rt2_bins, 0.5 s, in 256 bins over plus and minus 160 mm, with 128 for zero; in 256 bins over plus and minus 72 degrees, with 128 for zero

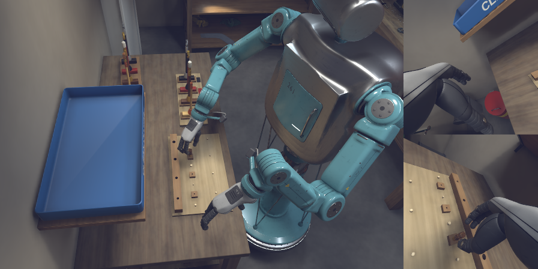R 460 -146 84, 0 0 -100, 93 37 0, 35, tips 15 22 125, 24 71 125, 6 72 125. L 537 247 292, 0 0 -100, -100 0 0, 96, tips 15 12 123, 21 -106 124, 4 -106 125. Base. Camera 782 552 1104, -30 -56 -77, -90 43 4

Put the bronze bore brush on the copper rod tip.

0 127 128 103 128 128 128 200 128 135 128 128 122 128 128 123 128 128 128 128 128 128 128 0 128 128 128 128 128 128 128 128 128 128 128 128
